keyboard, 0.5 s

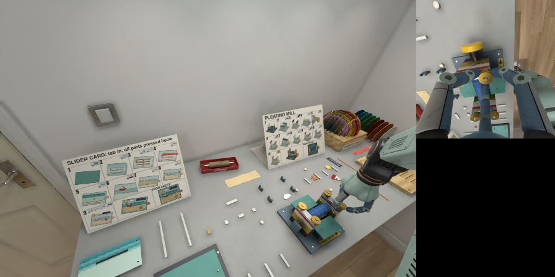R 494 542 315, 0 100 1, -30 1 -95, 25, tips 0 -20 146, 18 10 146, -19 9 147. Base. Camera 668, 0 60 80, 100 0 0

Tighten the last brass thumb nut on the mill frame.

> f1 q44 l1 z11 thumb 0 -4 0 index 4 2 0 middle -4 2 1
